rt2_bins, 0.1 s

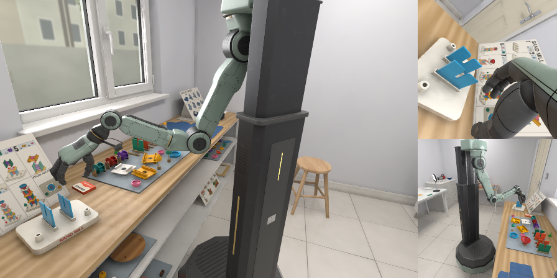R 283 605 144, 33 14 -93, -20 98 7, 63, tips 19 15 149, 31 97 150, 8 96 150, -13 48 79. Base. Camera -619 633 595, 76 -55 -35, -57 -82 4

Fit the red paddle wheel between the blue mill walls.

0 140 120 128 126 130 114 109 128 128 128 128 128 128 128 128 128 128 128 128 128 128 128
